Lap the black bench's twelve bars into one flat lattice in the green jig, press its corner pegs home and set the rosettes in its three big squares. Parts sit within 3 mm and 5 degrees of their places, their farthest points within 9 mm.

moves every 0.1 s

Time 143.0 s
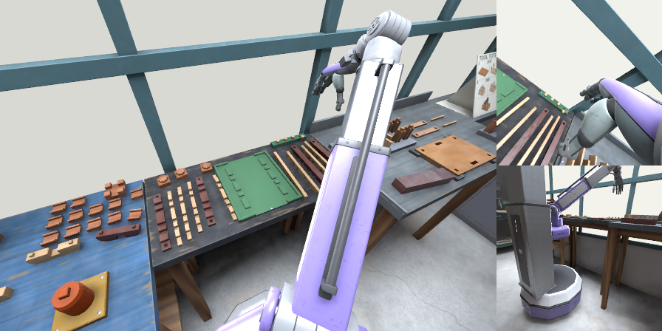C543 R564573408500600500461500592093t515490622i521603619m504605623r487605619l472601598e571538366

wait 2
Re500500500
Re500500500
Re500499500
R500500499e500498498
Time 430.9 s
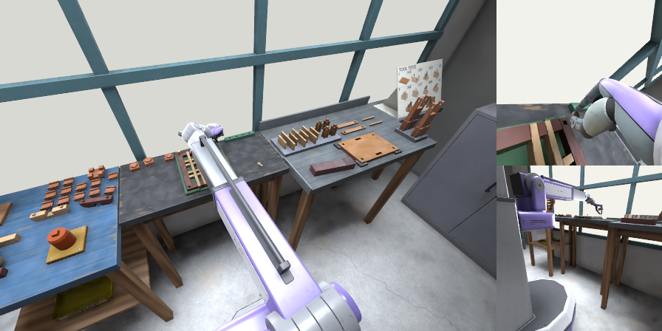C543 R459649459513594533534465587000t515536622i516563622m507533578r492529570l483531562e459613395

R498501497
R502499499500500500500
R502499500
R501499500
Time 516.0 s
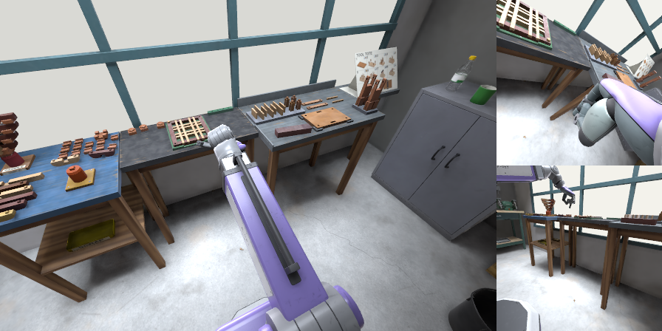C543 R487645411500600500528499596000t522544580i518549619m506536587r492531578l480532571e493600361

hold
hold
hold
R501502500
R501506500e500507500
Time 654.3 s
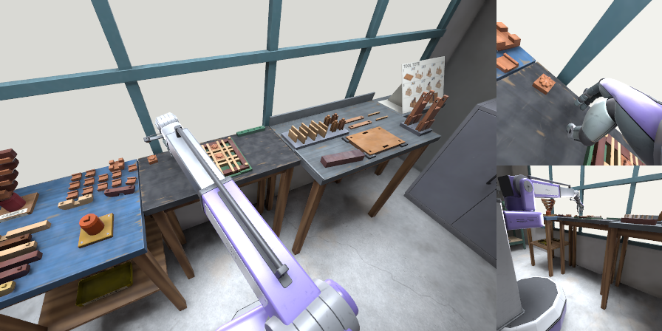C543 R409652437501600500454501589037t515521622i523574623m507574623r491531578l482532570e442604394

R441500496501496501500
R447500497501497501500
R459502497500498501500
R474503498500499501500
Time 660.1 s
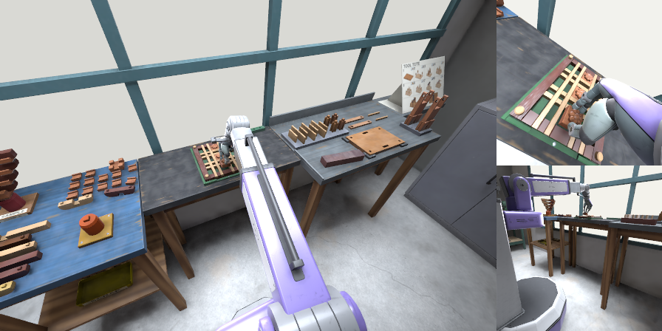C543 R475651422494599484461512591024t515524622i524562623m506565623r492528565l484531556e499603383

R499505497499502501500
R499506498
R501505500
R502503503
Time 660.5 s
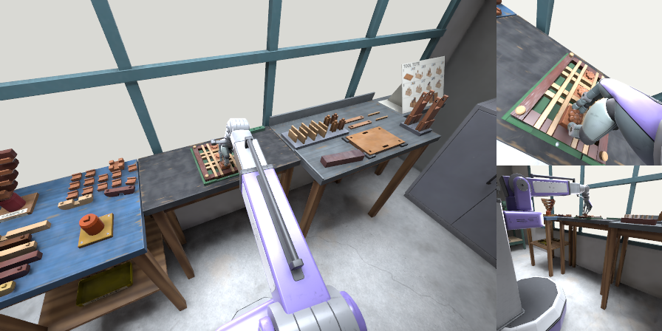C543 R475653422493598483462513592024t515524622i524562623m506565623r492528565l484531556e499605382

R503502504501500500500t503514497r500501498
R501502501503500499500
R500504497505500498500
R499505495508500497500
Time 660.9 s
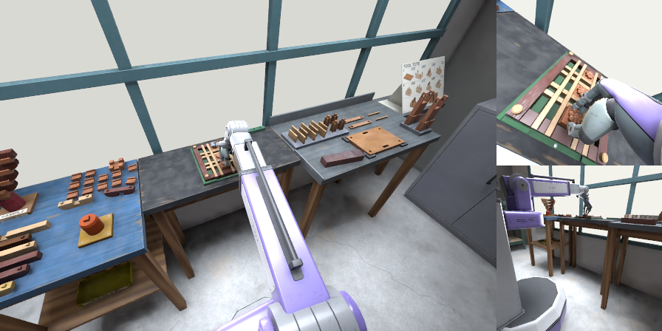C543 R475655423494599487462510592024t516524622i524562623m506564623r492528564l484531556e499606381

R498505494510499496500t501512497i498495499m500495498
R499505495509499496500t501510497i499496499m500496498
R500505496506500498500
R500503498503500499500m500496499l500500501
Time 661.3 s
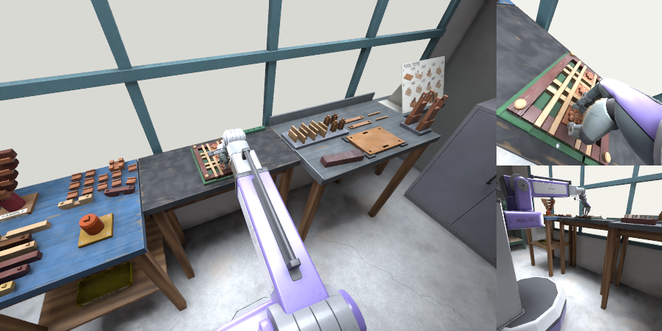C543 R474657421499600498462501592025t515524622i524563623m507565623r492528564l484531556e497610374

hold
hold
R501499499t501507498i499496499m500496499
Rt500502500i500499500m500499500r500500499
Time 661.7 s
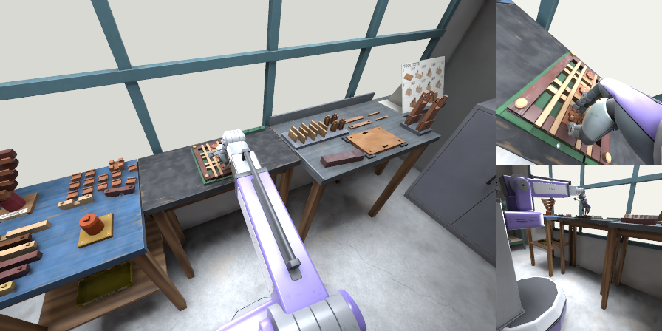C543 R474658421499600499462501592025t515524622i524563623m507565623r492529564l483531556e497610374

Rt500499500i500501500m500501500r500500501l501500500
Rr500500501l501500500
Rt500499500i500501500m500501500r499500500l500500499
Ri500501500m500501500r500500499l499500500
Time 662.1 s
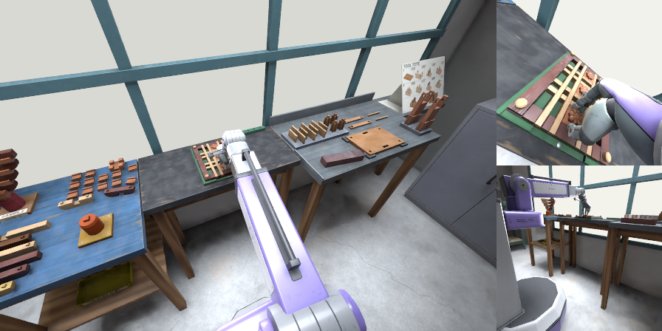C543 R474658421499600499462501592028t515522622i524564623m507567623r492528565l484531556e497610373

Rt500497500i500503500m500503500l499500500
Rt500495500i500508500m500507500r500500503l500500502
Rt500497500i500509500r500501507l500500508
Rt501500500r499501509l500500510
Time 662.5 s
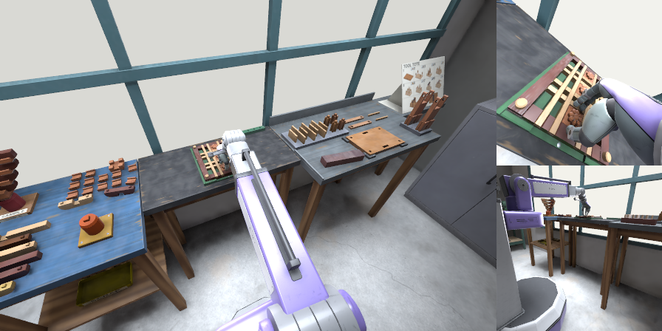C543 R474658421499600499462501592039t515519622i524572623m507573623r492529569l483531560e497610373

Rt500502500r499502508
Rt500503500r499502506l500501507
Rt500502500r500501503l500501505
Ri500499500r500501502
Rl500501502
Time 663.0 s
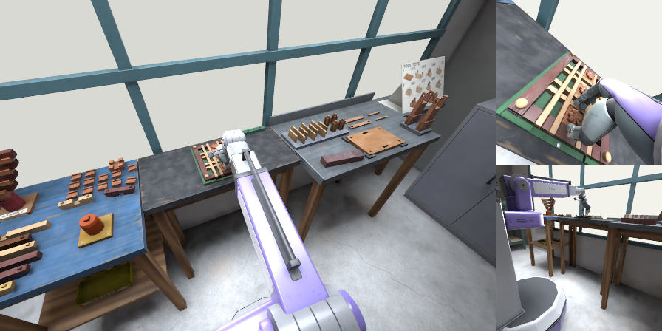C543 R474658421499600499462501592037t515521622i524574623m507574623r491531578l482532569e497610373

Rl500501502
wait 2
R501490500l500500501
R501479500
R501465499
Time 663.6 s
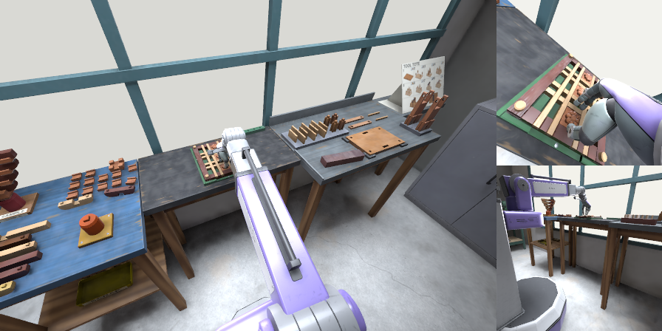C543 R474654421499600499462501592037t515521622i524573623m507574623r491531578l482532570e497607374

R500457499t500499500i500501500
R500460499501500500500t500496500i500504500m500504500
R500470500t500494500i500507500m500506500
R501484500
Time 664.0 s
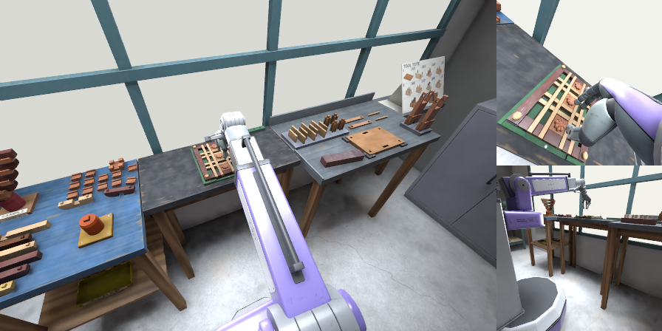C543 R474639421499600500462500592043t515518622i524577623m507577623r491531578l482532570e496595374

hold
hold
Rt500499500
hold
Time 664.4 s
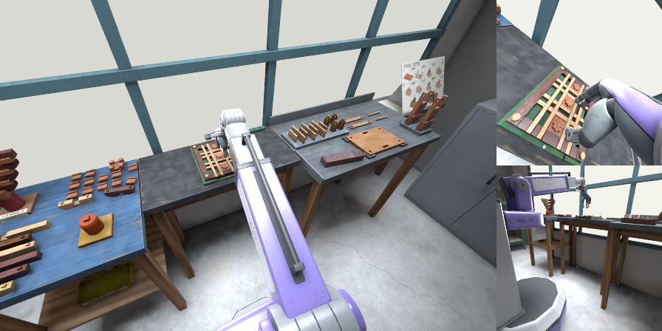C543 R474637421499600500462500592049t515516622i524580623m507580623r491531578l482532570e496594374

hold
hold
hold
hold
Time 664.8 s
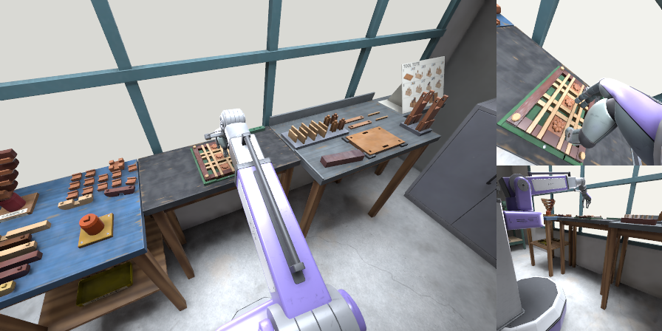C543 R474637421499600500462500592050t515515622i524580623m507580623r491531578l482532570e496594374

done
